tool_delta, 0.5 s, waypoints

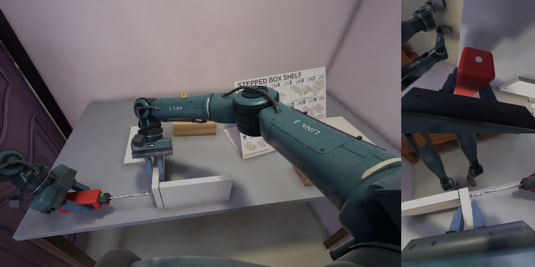R -131 474 325, 8 83 -55, -99 0 -14, 18. L -319 505 266, 53 84 4, -13 4 99, 42. Base. Head -22 42. Camera 578, 0 67 74, 100 0 0

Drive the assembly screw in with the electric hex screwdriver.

R500501500500500500482 L499495499500500500490 B500500500
